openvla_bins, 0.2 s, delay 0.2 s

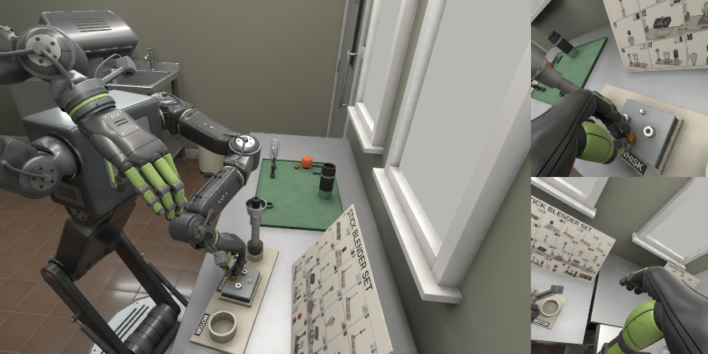R -181 28 488, -4 86 51, 92 23 -32, 96, tips 15 -12 123, 21 106 124, 4 106 125, -13 107 122, -28 104 102. L -88 253 842, -3 86 51, -76 31 -57, 3, tips 14 -37 125, 24 -56 125, 6 -55 125, -10 -40 66, -21 -39 59. Base. Camera 721, 3 -86 -51

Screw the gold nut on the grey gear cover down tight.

128 128 128 128 128 128 255 128 128 128 128 128 128 128 128 128 128 128 128 128 128 128 128 128 128 126 190 165 7 128 128 128 128 128 128 128 127 128 128 128 128 128 128 128 128 128 128
